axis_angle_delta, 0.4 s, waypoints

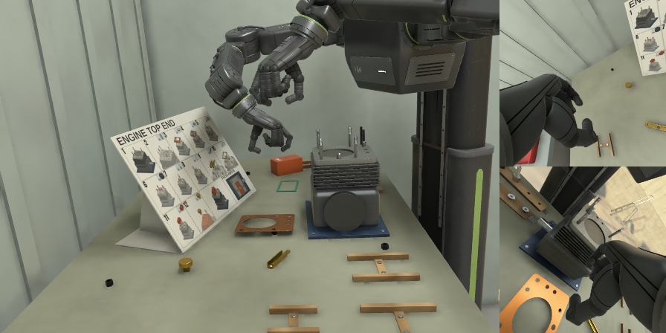R 392 -5 917, 2 8 -100, -92 39 2, 31, tips 13 9 91, 13 70 91, 5 37 62, -9 34 55, -18 33 50. L 453 270 1071, 0 0 -100, -100 0 0, 14, tips 14 -21 91, 14 -58 91, 5 -37 63, -8 -33 56, -18 -33 50. Base. Camera 686 988 1184, -22 -94 -27, -96 25 -8

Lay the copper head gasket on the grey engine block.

right position: -1.4 3.5 -14.1; rotation: -0.22 -0.97 -0.02 1.0; gripper: 3.1; thumb: -0.1 0.0 0.0; index: 0.0 0.1 0.0; middle: 0.0 0.0 0.0; ring: 0.0 0.0 0.0; little: 0.1 0.0 0.1
left position: 0.0 0.1 0.0; gripper: 1.4; thumb: 0.0 0.0 0.0; index: 0.0 0.0 0.0; middle: 0.0 0.0 -0.1; ring: 0.0 0.0 0.0; little: 0.0 0.0 -0.1
base: 0.0 0.0 0.0
